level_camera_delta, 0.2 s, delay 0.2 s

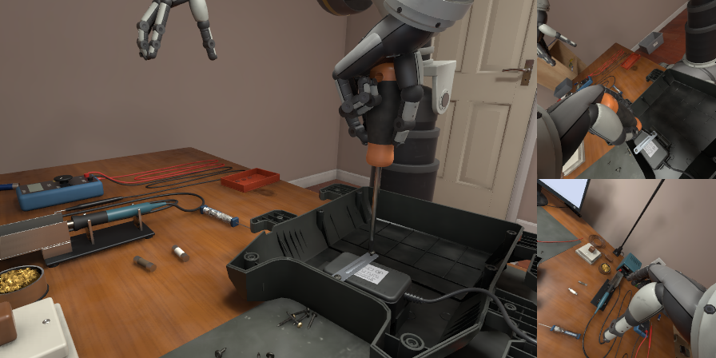R -128 -26 537, 0 100 0, -77 0 -63, 81, tips 13 -10 103, 18 89 104, 3 90 105, -11 90 102, -24 88 86. L 118 61 343, 15 99 3, 56 -6 -83, 20, tips 12 -23 104, 20 -54 104, 5 -56 104, -9 -36 47, -18 -35 43. Camera 254, 0 30 95, 100 -1 0

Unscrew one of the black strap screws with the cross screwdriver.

R500500500 L504503506500500500485t503479493i498507498m500507497r500500500l500500500
